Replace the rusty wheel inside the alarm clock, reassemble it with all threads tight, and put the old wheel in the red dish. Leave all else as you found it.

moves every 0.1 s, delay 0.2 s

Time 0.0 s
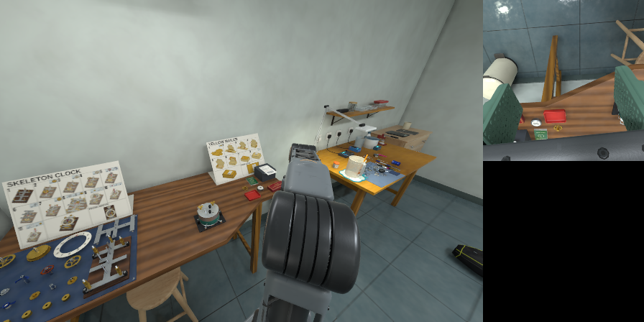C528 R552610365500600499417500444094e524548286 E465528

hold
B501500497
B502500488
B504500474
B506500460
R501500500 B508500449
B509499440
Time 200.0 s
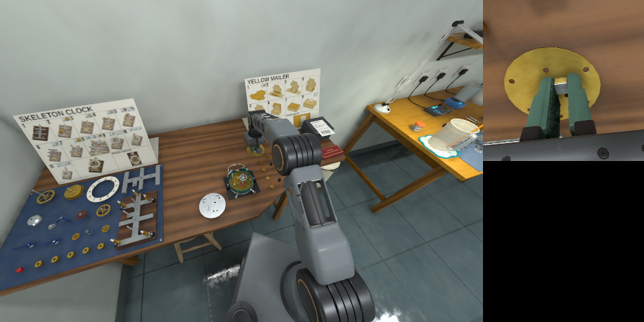C552 R522665393500600500404500472012e538582316 E517552

hold
R499488498
R497476493
R492466479
R488465465
R484468454
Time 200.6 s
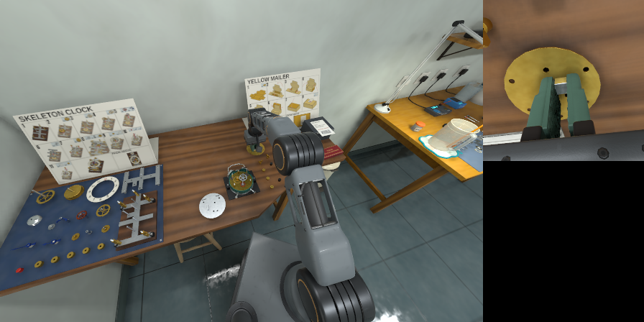C552 R521660392500600500404500472011e538579314 E517552

R482474449
R481480447
R480484446
R480488445
R481491446
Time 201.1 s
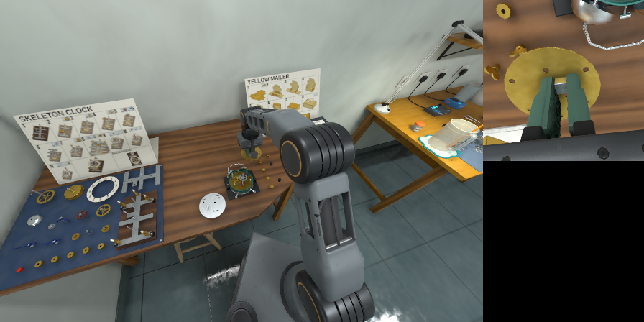C552 R513646369500600501404500472011e536558296 E517552

R483496452
R486501460
R490506473
R494508485
R498506494
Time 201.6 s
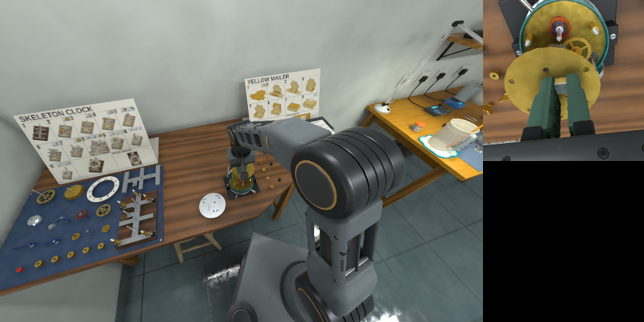C552 R504642346500600501404500472011e536548279 E517552

hold
hold
R500499500
hold
hold
hold
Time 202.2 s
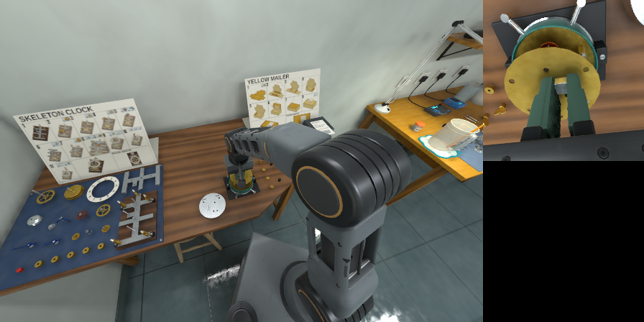C552 R502644340500600500404500472011e536547278 E517552

R500500500
R500501500
R500503500
R500505500
R500505500
R500505500
R500505500
R500505500
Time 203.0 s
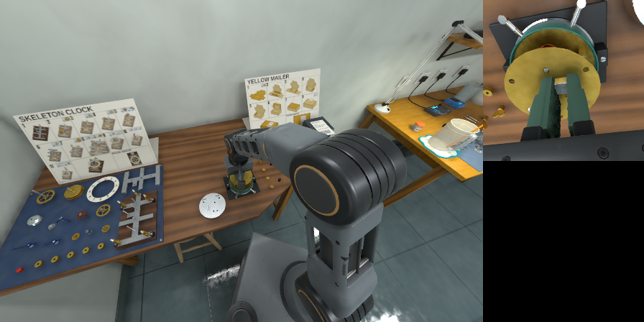C552 R502646340500600500404500472011e535548279 E517552

R500505500
R500505500
R500505500
R500505500
R500504500
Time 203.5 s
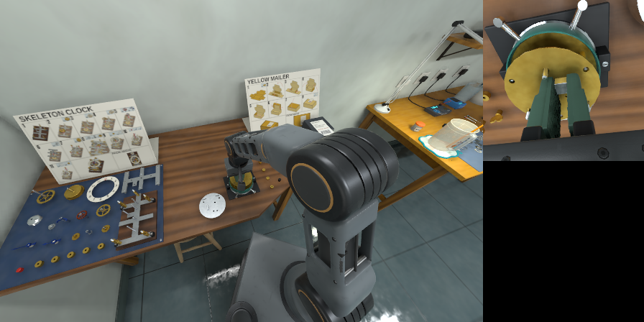C552 R502649340500600500404500472011e535548280 E517552

R500504500
R500505500
R501504500
R500500500
hold
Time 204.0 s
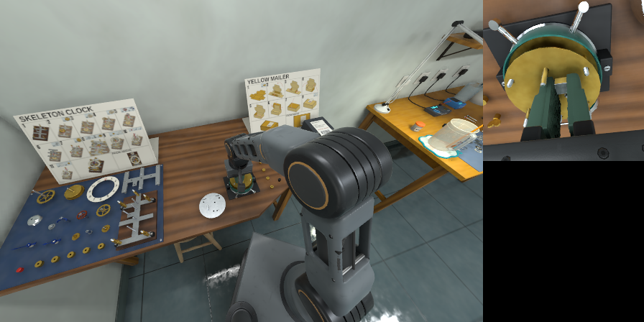C552 R502651340500600500404500472011e534549281 E517552

hold
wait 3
R500500500500500500510
R501500500500500500505
hold
hold
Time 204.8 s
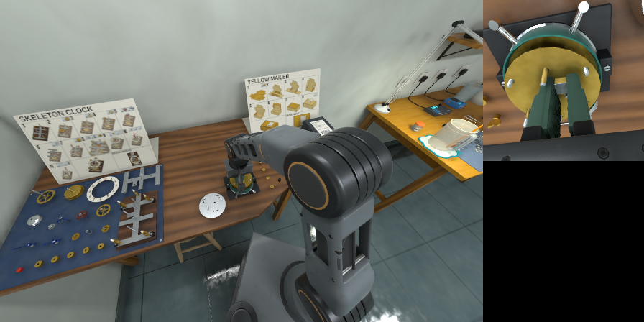C552 R502651340500600500404500472011e534549281 E517552

hold
R500492500
R500482500500500500508
R502469500500490500500
R507462499500476499500
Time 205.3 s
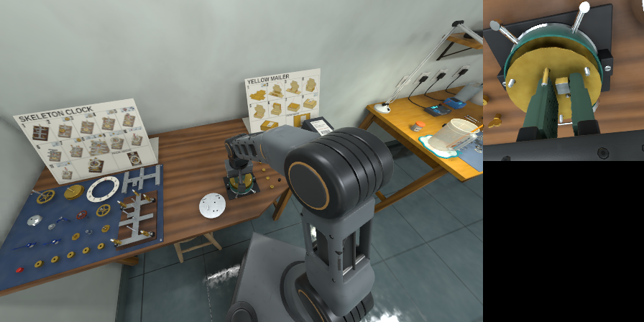C552 R502650340500600500404500472016e535549280 E517552

R522469498500463499500
R539484497500455500500
R549505497500451500500
R550522496500450500500
R546534496500451499500
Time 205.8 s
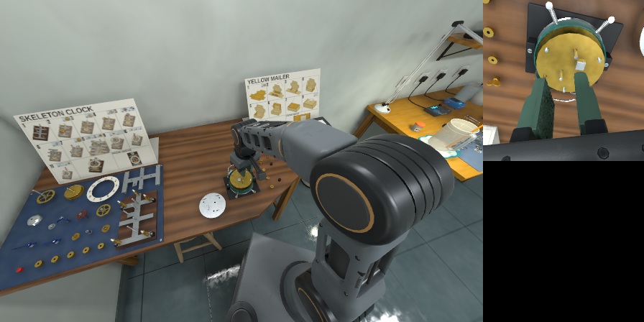C552 R511636340500600500427500432024e541544272 E517552

R541538497500453499500
R534536498500459499500
R526532498501465499500
R518525499501474499500
R510519499500482499500
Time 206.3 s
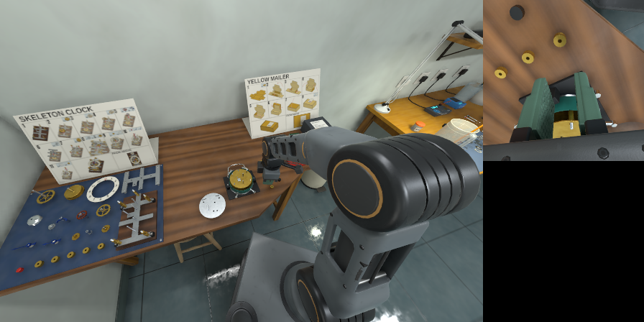C552 R533651338500600499502499400024e546545275 E517552

R505511499500490500500
R502505499500496500500
R500500500
hold
hold
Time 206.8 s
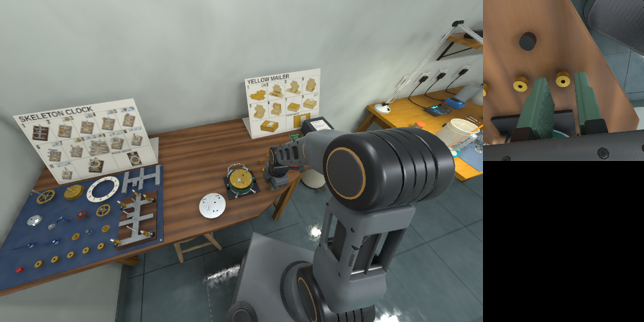C552 R538659337500600500531500405024e547547280 E517552

hold
R500504500
R501509500
R501510500
R500508500
R500504500
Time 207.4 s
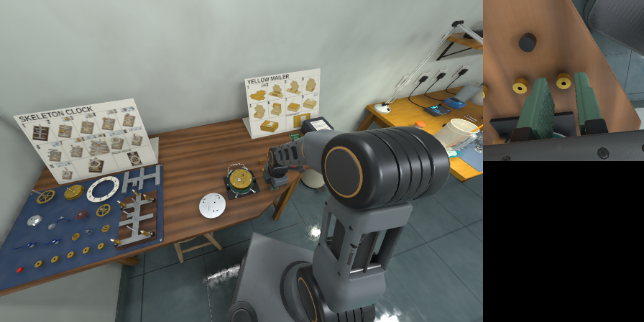C552 R538661337500600500531500405024e547547281 E517552

hold
hold
R500500500500500500476
hold
hold
hold
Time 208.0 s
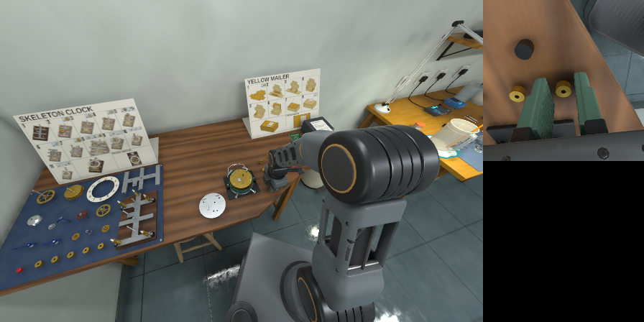C552 R538663337500600500531500405024e547548283 E517552

hold
hold
hold
hold
R498488499500492500500
R494476499500482500500
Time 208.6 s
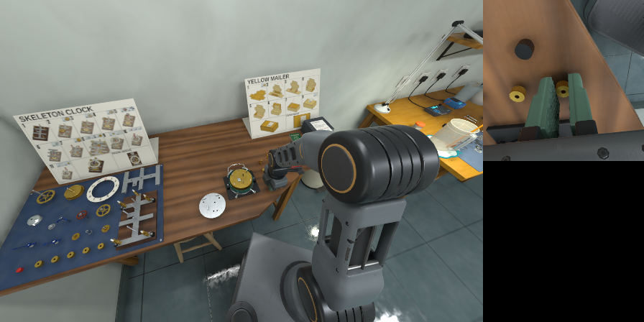C552 R538663337500600500531500405014e547548283 E517552

R482466498500468500500
R469463498500456500500
R456466497500448500500
R448473496500446500500
R445482495500447500500
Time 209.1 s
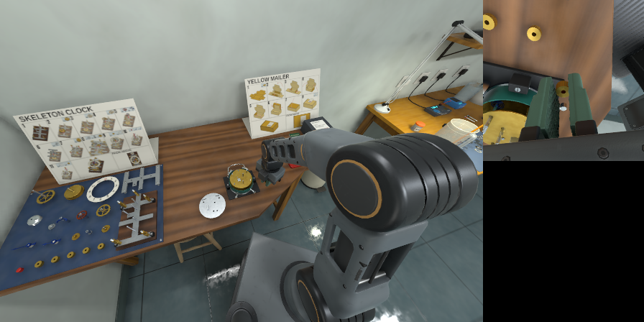C552 R529649337500600500574500433014e546544275 E517552

R446489495499450500500
R454497496499457501500
R462503497500465501500
R475508498500474501500
R486510499500483500500
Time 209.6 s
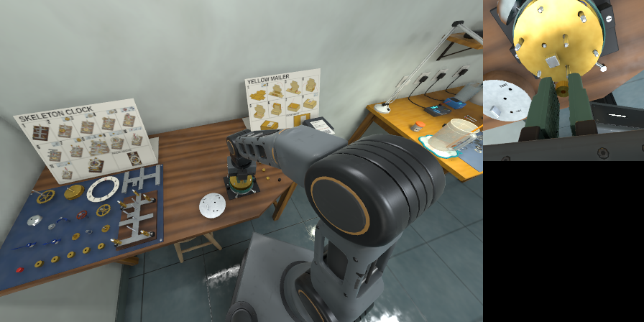C552 R503642335501600500599500513014e539545273 E517552

R495507500500491500500
hold
R500500500
hold
R500501500
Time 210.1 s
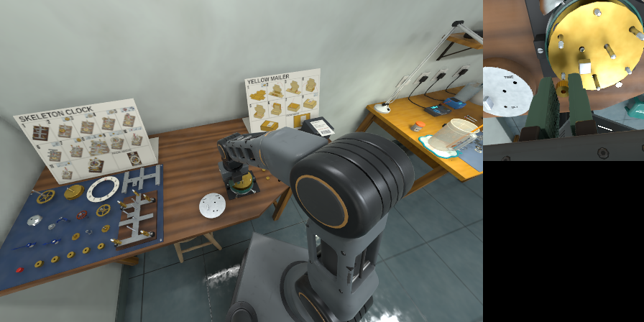C552 R498645334500600500594500535014e535546275 E517552

R500502500
R501504500
R501505500
R500505500
R500505500
R500504500
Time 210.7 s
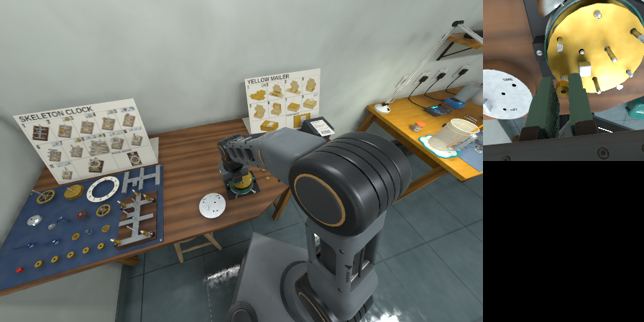C552 R498647334500600500594500535014e534547276 E517552

R500504500
R500504500
R500505500
R500505500
R500500500
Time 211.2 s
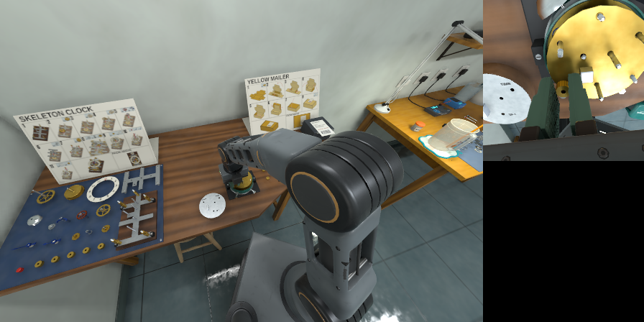C552 R498649334500600500594500535014e534547277 E517552

hold
hold
hold
hold
hold
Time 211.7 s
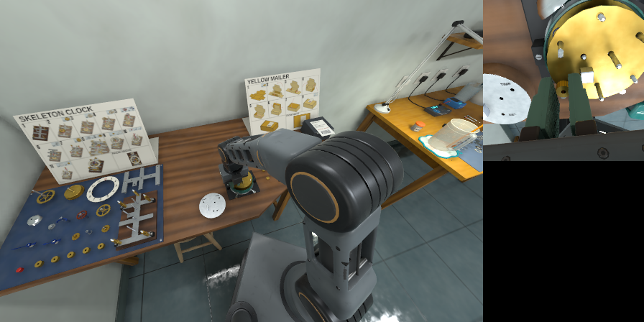C552 R498649334500600500594500535013e534547277 E517552

R500500500500504500500
R500500500500525500500
R500500500500548501500
R500500500500560501500
R501500500500562500500
R501500500499562500500
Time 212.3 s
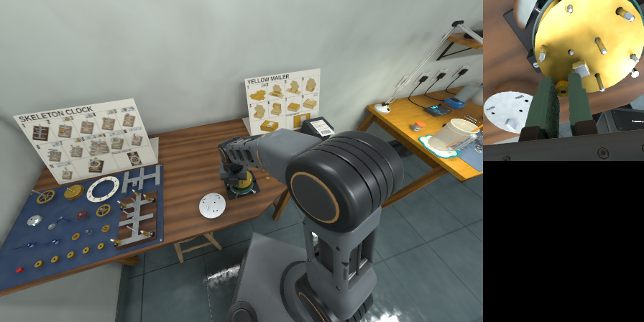C552 R498649334500600500599500490014e534547277 E517552

R501500500499563500500
R500500500500563500500
R500500500500563500500
R500500500500562500500
R500500500500562501500
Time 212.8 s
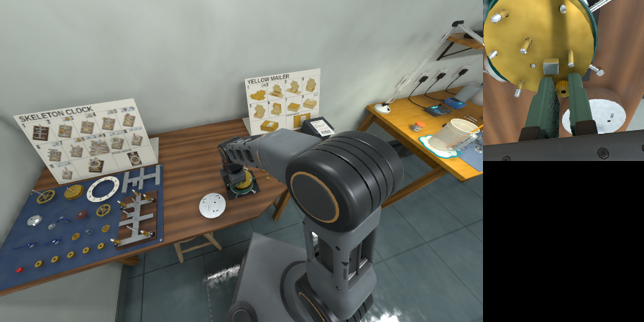C552 R498649334500600500534500406014e534547277 E517552

R500500500500563501500
R500500500499563500500
R500500500499563500500
R500500500499562500500
R500500500500562501500
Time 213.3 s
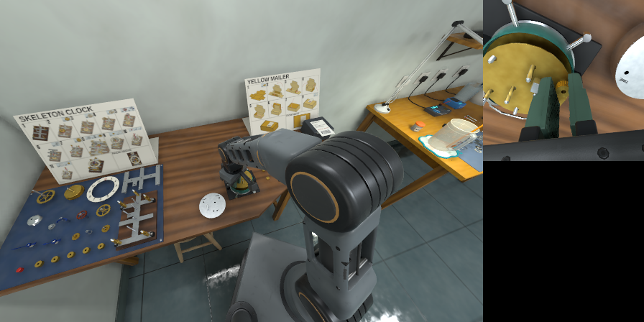C552 R498649334500600500438500421014e534547277 E517552

R500500500500563501500
R501500500500563501500
R501500500500563501500
R501500500500563500500
R501500500499563500500
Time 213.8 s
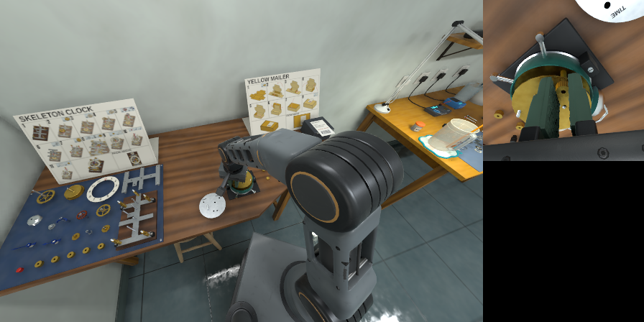C552 R498649334500600500405500532013e534547277 E517552

R501500500499562500500
R500500500500562500500
R500500500500563500500
R500500500500563500500
R500500500500563500500
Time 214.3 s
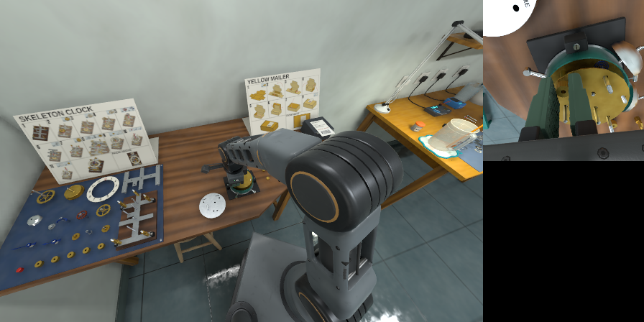C552 R498649334500600500488500599013e534547277 E517552

R500500500500559500510
R500500500500538500507
R500500500500515500500
hold
hold
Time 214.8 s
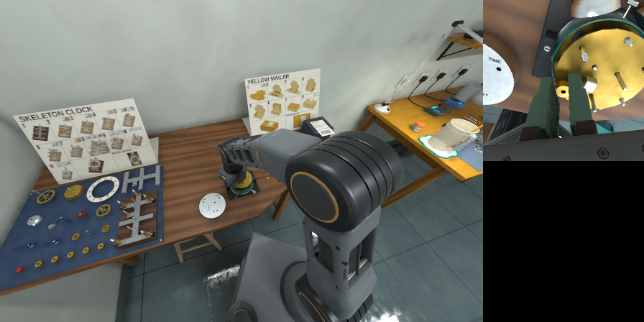C552 R498649334500600500571500571013e534547277 E517552

hold
R501499500500496500500
R501499500500475500500
R500500500500453500500
R500500500500441500500
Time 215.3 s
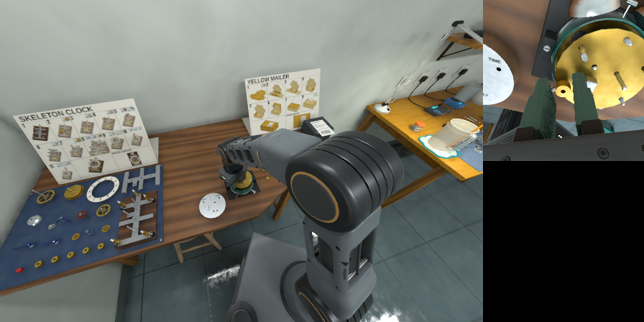C552 R498649334500600500567500574020e534547277 E517552

R500500500500438500500
R500500500500438500500
R500500500500438500500
R500500500500438500500
R500500500501438500500
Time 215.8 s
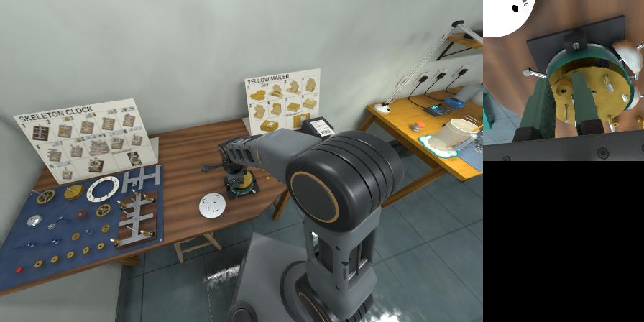C552 R498649334500600500468500595020e534547277 E517552

R500500500501438499500
R500500500501438498500
R500500500500438498500
R500501500500438497500
R500501500500438497500
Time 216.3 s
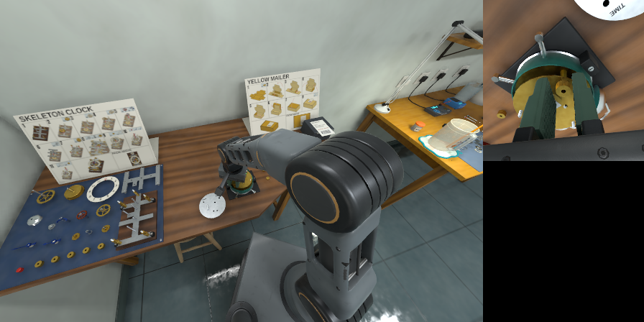C552 R498649334501600501401501513020e534547277 E517552

R500501499500438497500
R501500500499438497500
R501500500499438496500
R500500500499438496500
R500500500498438496500
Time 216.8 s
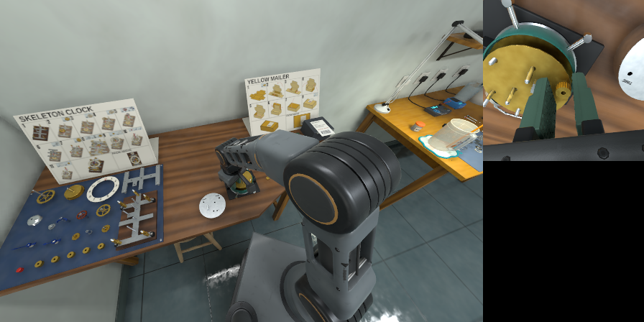C552 R498649334504600503445505417020e533547277 E517552

R500500500498438495500
R500501500498439495500
R500501500497439495500
R500500500496439495500
R500500500496438494500
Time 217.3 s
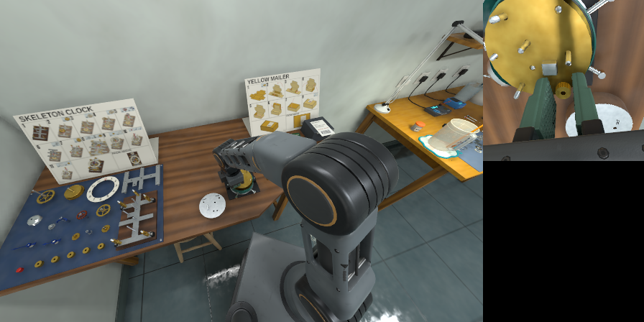C552 R498650334507600506550501413020e532547276 E517552

R500500500497442494500
R501501500498463496500
R500500500499486499500
R500500500
hold
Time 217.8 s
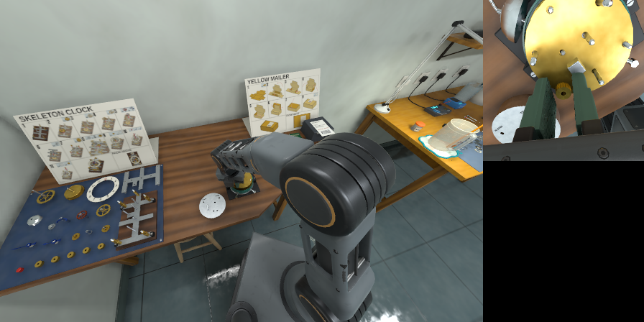C552 R498650334510599507598491484020e532548276 E517552

R501500500500500500500
hold
R500499500500500500480
hold
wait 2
R500500499500504500500
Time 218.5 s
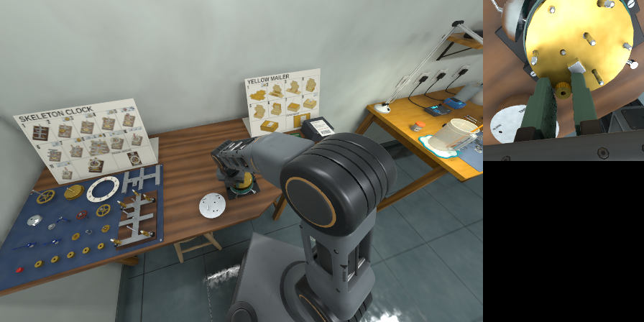C552 R498650334510599507598491484015e532547276 E517552

R500500499502524502500
R500500499504546504500
R500500500506557504500
R501500500506559504500
R501500500505560505500
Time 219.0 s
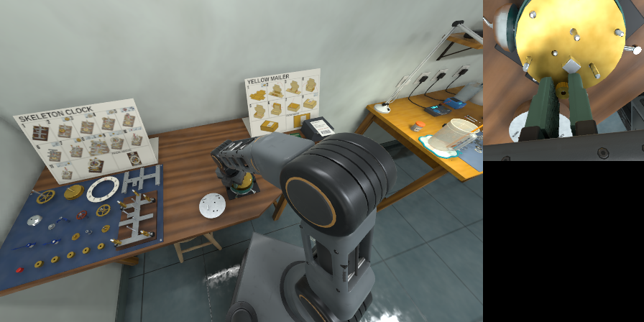C552 R498650334510599507588495453014e532547276 E517552

R501500500506560505500
R501500500506560505500
R501500499506560505500
R501500499506560505500
R500500499506560504500
